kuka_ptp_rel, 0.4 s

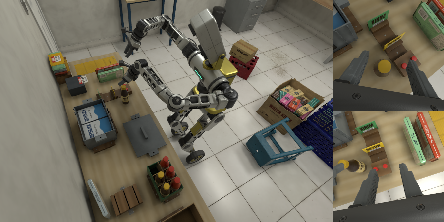R joints 132 75 -107 113 -92 83 42, 457 -352 295, 53 -3 -85, -7 -100 -1, 37. L joints 87 -11 -71 64 -121 73 30, 535 -199 222, 46 -41 -79, -67 -74 0, 65. Torso joints 388. Base. Camera 694 647 1067, -31 -50 -81, -91 41 9

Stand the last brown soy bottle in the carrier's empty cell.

L: PTP_REL {A1 -4.10, A2 0.42, A3 -2.98, A4 0.13, A5 -2.58, A6 -3.84, A7 0.72}
